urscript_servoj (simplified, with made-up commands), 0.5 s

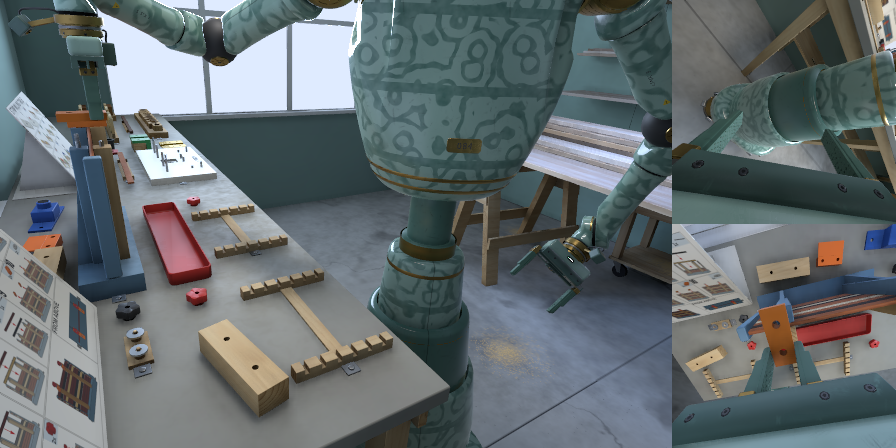R joints -52 44 78 105 123 -141 83, 89 -648 1135, 0 -1 -100, -87 -50 0, 29. L joints 1 46 -111 57 -112 -62 38, -7 276 739, 30 -72 -62, -45 -68 58, 110. Torso joints 501. Base. Camera 847 -232 1258, -92 2 -39, 1 100 4
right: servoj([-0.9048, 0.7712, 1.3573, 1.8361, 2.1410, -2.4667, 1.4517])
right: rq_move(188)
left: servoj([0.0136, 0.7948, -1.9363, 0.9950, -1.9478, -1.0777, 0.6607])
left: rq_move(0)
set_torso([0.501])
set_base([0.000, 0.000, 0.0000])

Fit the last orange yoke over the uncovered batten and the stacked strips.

right: servoj([-0.8610, 0.7221, 1.3275, 1.8315, 2.0748, -2.4529, 1.4070])
right: rq_move(211)
left: servoj([0.0132, 0.7932, -1.9366, 0.9923, -1.9484, -1.0793, 0.6628])
set_base([0.000, 0.000, -0.0002])
